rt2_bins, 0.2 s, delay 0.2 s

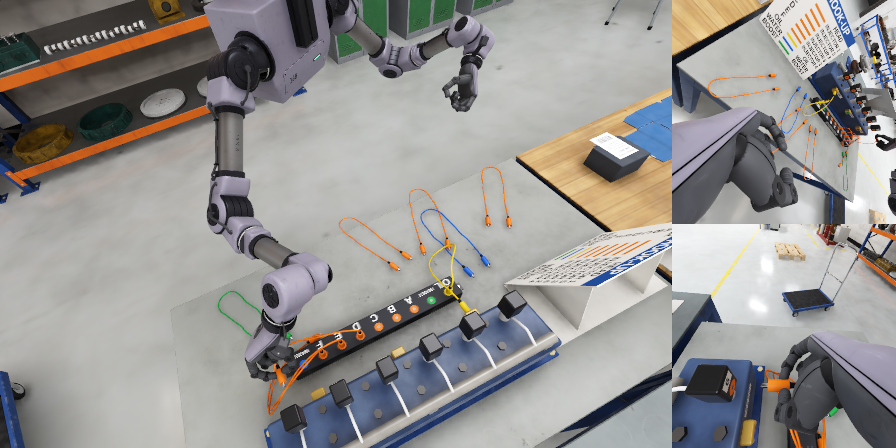R 440 -700 195, 42 -20 -89, -79 -57 -24, 2, tips 13 33 108, 22 55 109, 5 45 63, -12 43 55, -28 40 50. L 454 200 273, -48 -86 -18, -68 23 70, 12, tips 15 -27 108, 23 -66 109, 5 -43 74, -11 -40 66, -27 -37 59. Base. Camera 699 -724 893, -41 46 -79, 85 52 -13

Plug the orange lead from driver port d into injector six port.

0 130 127 125 128 128 128 255 128 128 128 128 128 128 128 128 128 128 128 128 128 128 128 128 128 128 128 128 128 223 128 128 128 128 128 128 128 128 128 128 128 128 128 128 128 128 128 128
